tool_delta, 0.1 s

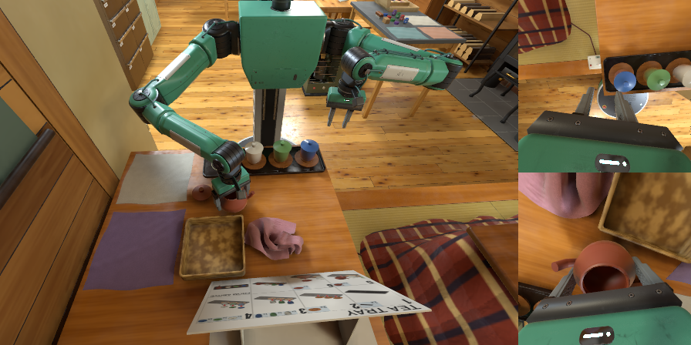R -75 677 453, 0 100 0, -82 0 -57, 100. L 284 506 663, 0 100 1, -98 0 18, 40. Base. Camera 725, 2 76 65, 100 -2 0

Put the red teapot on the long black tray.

R500499489500500500492 L500500500
